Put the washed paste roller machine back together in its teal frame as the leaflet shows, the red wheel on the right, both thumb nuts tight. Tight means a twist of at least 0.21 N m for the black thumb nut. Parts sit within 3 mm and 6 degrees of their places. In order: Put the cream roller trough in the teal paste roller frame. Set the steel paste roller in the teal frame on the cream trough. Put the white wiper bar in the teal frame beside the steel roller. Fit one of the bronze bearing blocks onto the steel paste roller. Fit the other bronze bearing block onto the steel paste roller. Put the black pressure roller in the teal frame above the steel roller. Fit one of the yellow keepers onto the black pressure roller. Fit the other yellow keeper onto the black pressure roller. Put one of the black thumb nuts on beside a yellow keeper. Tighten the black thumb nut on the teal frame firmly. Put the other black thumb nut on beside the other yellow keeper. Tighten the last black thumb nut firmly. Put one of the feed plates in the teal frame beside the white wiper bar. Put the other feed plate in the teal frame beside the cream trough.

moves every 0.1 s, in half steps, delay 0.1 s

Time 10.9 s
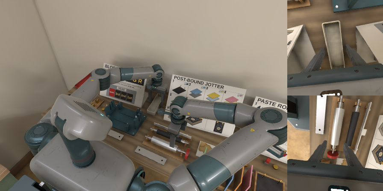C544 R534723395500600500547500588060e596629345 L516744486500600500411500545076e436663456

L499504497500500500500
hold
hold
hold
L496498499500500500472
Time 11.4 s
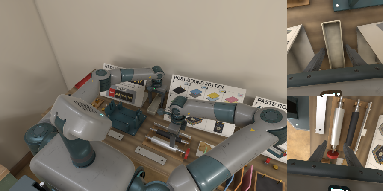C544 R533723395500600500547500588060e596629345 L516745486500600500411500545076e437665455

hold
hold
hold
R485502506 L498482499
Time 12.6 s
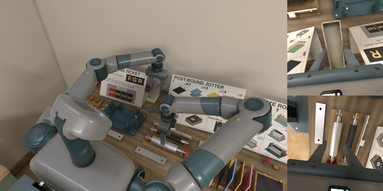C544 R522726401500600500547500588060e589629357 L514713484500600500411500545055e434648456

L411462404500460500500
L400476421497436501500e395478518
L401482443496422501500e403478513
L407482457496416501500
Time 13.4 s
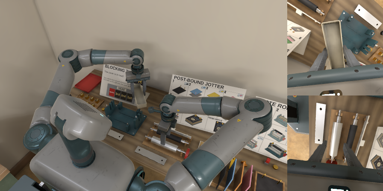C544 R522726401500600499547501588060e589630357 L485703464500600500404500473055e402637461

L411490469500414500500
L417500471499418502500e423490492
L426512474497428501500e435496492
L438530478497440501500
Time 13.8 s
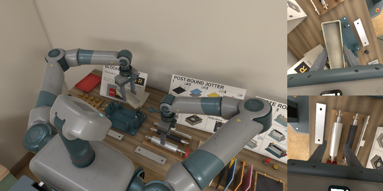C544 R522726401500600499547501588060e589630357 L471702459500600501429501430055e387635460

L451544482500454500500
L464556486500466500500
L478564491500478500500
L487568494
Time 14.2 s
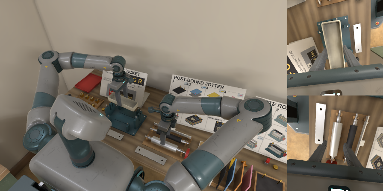C544 R522726401500600499547501588060e589630357 L462709457500600500450500413055e378637459

L495572496
L499572497
L501572498
L499570497e509536505
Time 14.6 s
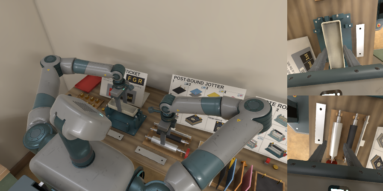C544 R522726401500600499547501588060e589630357 L461722456500600500453500412055e377644460

L499572496e507532504
L499568497e511534504
L499562497
L501546498
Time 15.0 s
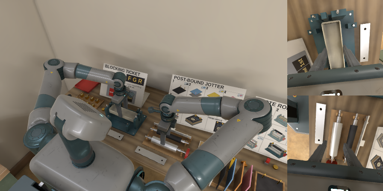C544 R522726401500600499547501588060e589630357 L461734456500600500452500412055e378650461

hold
L501508498
hold
hold
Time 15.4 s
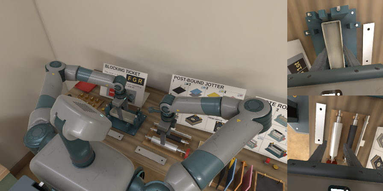C544 R522726401500600499547501588060e589630357 L462739456500600500452500412055e378654461

hold
L499498497
hold
hold
R501496496 L501498498
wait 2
R499498497
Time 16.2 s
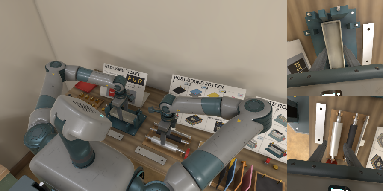C544 R522726401500600499547501588060e589630357 L462739456500600500452500412055e378654461

hold
L499500497500498500500
L499502496
L501504496498498499500
L501508496
L501510496
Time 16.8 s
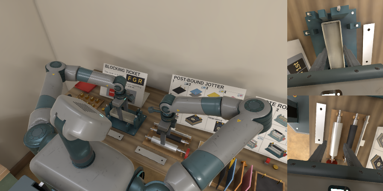C544 R522726401500600499547501588060e589630357 L462740456500600500453500412055e379654461

L499512497
L499512497
L499510497
L499506497
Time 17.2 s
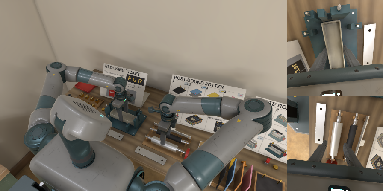C544 R522726401500600499547501588060e589630357 L462742456500600499453500412055e379656461

L501502498
hold
hold
L499502497500500500510
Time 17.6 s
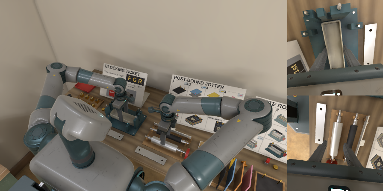C544 R522726401500600499547501588060e589630357 L462743456500600500453500411055e379656461

L499502497500500500508
L499500497
hold
R499508497 L501482498
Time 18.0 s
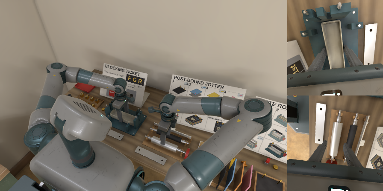C544 R522726401500600499547501588060e589630357 L462743456500600499453500411063e379656461

R501528498 L501458498
R501548498 L498424499
R501564498503500499500 L496388501500498500500e491442495
R501564498 L477372505500494500500e472432489
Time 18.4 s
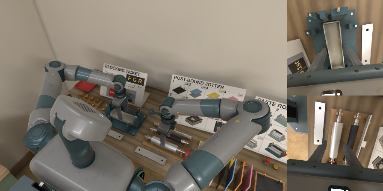C544 R522731401500600499547501588060e589632358 L461736456501600500453500411063e378654461

R499558497 L448376517500488500500e447436481
R499540497 L411406528499482502500e414458472
R499522497 L382446539499476502500e388486463
L364480544499472502500e380506457
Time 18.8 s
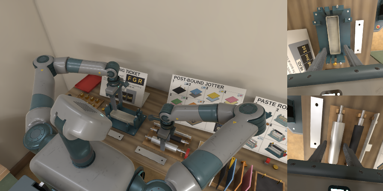C544 R523740401500600500547500588060e589639361 L452716460501600500460500408063e369643458

L356502548500470500500e374520448
L356510548499470502500e381522445
L356512548499470502500e391526441
L356512548499470502500e398522437
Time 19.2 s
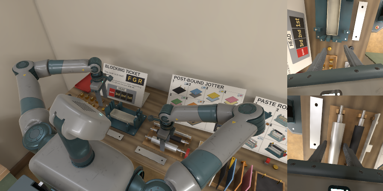C544 R522741401500600500547499588060e589640361 L428717468501600499477500403063e347645450

L356512548501470503500
L356512548501472503500
R501498498 L356512548501470503500
L356512548501470503500
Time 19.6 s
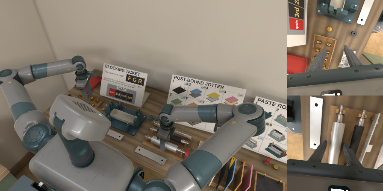C544 R522741401500600500547499588060e589640361 L403719477501600499494499400063e330649438

L356512548502470501500
L356512548502470501500
L356512548501470503500
L356512548501470503500
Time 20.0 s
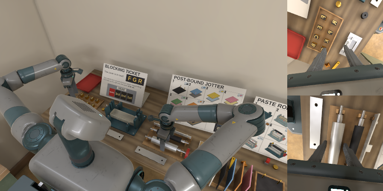C544 R522741401500600500547499588060e589640361 L379722486501600499512499401063e318653428

L358512548501472503500
L371522542501474503500
L392538534501478503500
L425550524501484503500
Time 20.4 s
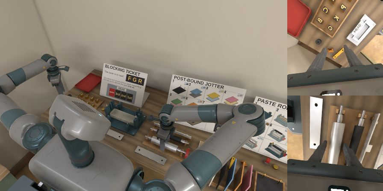C544 R522741401500600500547499588060e589640361 L355725494501600499528499404063e313656421

L458556514
L482546505502496501500
L494526500
hold
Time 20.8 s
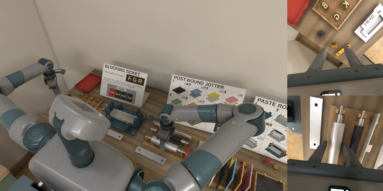C544 R522741401500600500547499588060e589640361 L348734497500600499533499406063e312657420

hold
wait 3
L503496499
L505496497
hold
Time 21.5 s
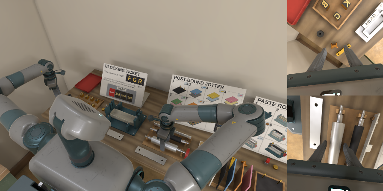C544 R522741401500600500547499588060e589640361 L347735497500600500533500406063e312657420

hold
hold
hold
R501498498500500500460
R501498498500500500460
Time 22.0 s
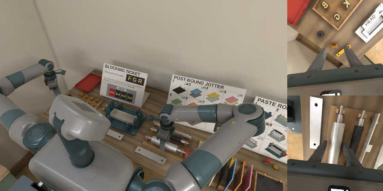C544 R522741401500600500547499588060e589640361 L348734497500600500533500406063e312657420

R501498498500500500460
R501498498500500500490
R501482498500500500490
R501454498500500500490
R494414504e492444491
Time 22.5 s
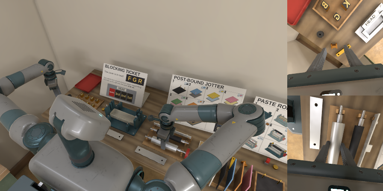C544 R522741401500600500547500588040e589640361 L348735497500600500533500406063e312657420

R483376513e481418494
R459364535e461414517
R430376559e436426549
R406404583e411446578
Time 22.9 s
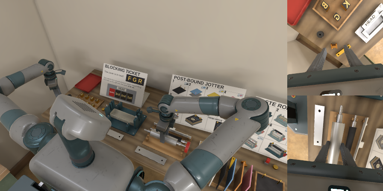C544 R520724403500600500547500588040e587629359 L348734497500600500533500406063e312657420

R388434598e395466596
R382452605e383480601
R379458606e378490597
R380460604e374494589
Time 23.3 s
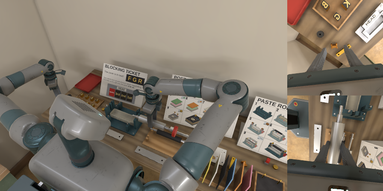C544 R503711419500600499547500588040e571621374 L348735497500600500533500406063e312657420

R377460605e370502584
R379464606e363506577
R379470608e359516572
R391490597502500501500e366526562
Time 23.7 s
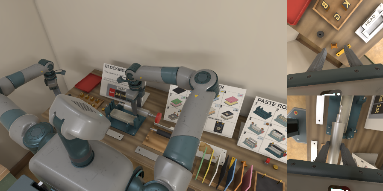C544 R482705438500600499547501588040e549621389 L348734497500600500533500406063e312657420

R408518582e384540553
R435548557e413550541
R461572536e443558532
R482580517e467556523
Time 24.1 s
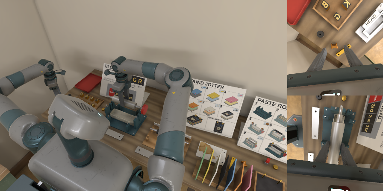C544 R465708453500600499547501588040e529626398 L348735497500600500533500406063e312657420

R496576507e482550517
R500556500e490540511
Re491524508
hold
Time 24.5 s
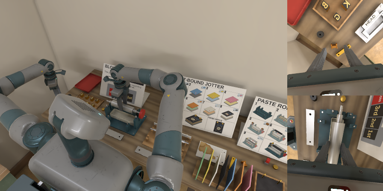C544 R462721456500600500547500588040e526635401 L348734497500600500533500406063e312657420

hold
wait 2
R503494497
R504494495
R504494495
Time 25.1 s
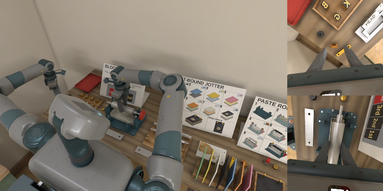C544 R462723456500600500547500588040e526636402 L348735497500600500533500406063e312657420

hold
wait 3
R499498496
R497502497
R497506495
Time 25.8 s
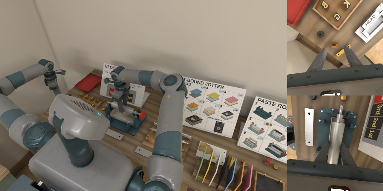C544 R463723456500600500547500588040e527636402 L348735497500600500533500406063e312657420

R499506497
R501508496
R501508496
R501508496
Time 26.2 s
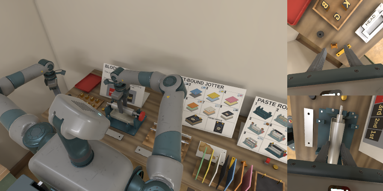C544 R462725456500600500547500588040e526637402 L348735497500600500533500406063e312657420

R501508496
R501508496
R501508496
R501506496
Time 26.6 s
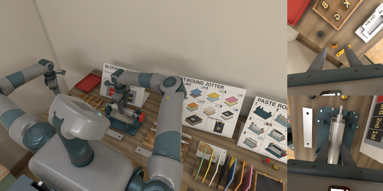C544 R462728456500600500547500588040e526639402 L348735497500600500533500406063e312657420

R501506496
R501508496
R501508496
R501508498
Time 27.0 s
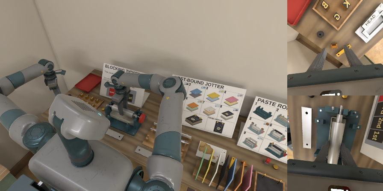C544 R462730455500600500547500588040e526640402 L348735497500600500533500406063e312657420

R501508498
R501508496
R501508496
R501508496
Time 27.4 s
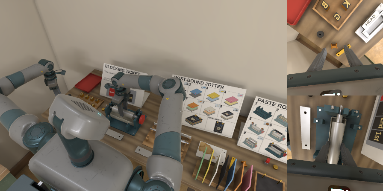C544 R462733456500600500547500588040e526642403 L348735497500600500533500406063e312657420

R501508496
R501508496
R501508496
R501508496
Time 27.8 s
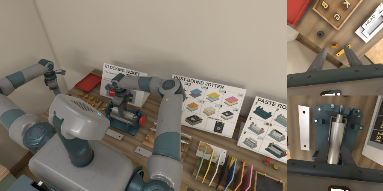C544 R462735456500600500547500588040e526643403 L348735497500600500533500406063e312657420

R501508496
R501506498
hold
hold
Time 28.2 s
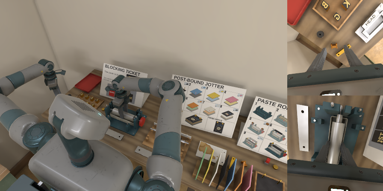C544 R462738455500600500547500588040e526645403 L348735497500600500533500406063e312657420

R501496496
hold
hold
R501494496
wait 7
R501498496500500500510
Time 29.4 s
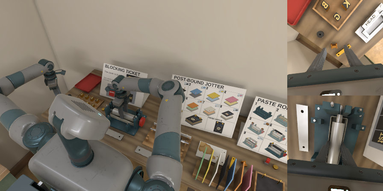C544 R462738455500600500547500588040e525645403 L348735497500600500533500406063e312657420

R501498496500500500509
R501498496
R501482498
R501456498
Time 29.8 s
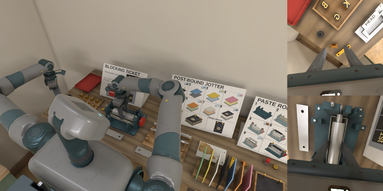C544 R462738455500600500547500588049e525645403 L348734497500600500533500406063e312657420

R508418496502496501500
R518386491502490501500
R548382482499474502500
R583402470499452502500
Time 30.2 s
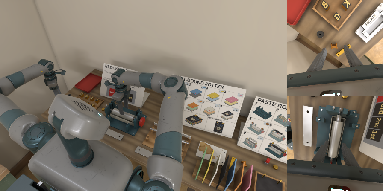C544 R464724455500600501544499590049e527638402 L348735497500600500533500406063e312657420

R615442462497434501500
R632478457499422502500
R639502455497418501500
R639514455497418501500e617522445
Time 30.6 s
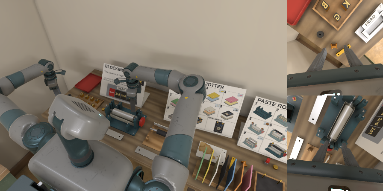C544 R483715449499600500507500600049e544632395 L348734497500600500533500406063e312657420

R639516455497418501500e612524440
R639516453497416501500e605522435
R641516453497416501500
R641516453497416501500
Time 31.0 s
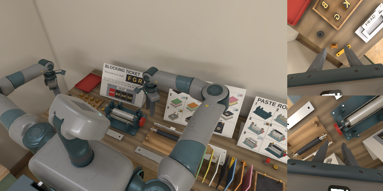C544 R506717442498600499459500591049e565636384 L348735497500600500533500406063e312657420

R639522455499418502500
R633528455499420502500
R612544461499434502500
R583560470498450499500
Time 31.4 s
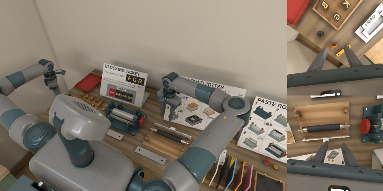C544 R529722434497600497422499562049e581641371 L348734497500600500533500406063e312657420

R550568483498470499500
R526566492e508536496
R510546495500494500500e498524506
R503524497
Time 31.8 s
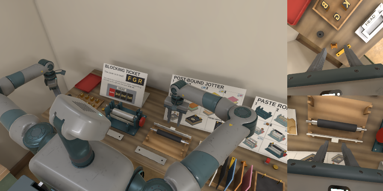C544 R538733432497600496412500547049e587649365 L348735497500600500533500406063e312657420

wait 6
R499498497
hold
hold
hold
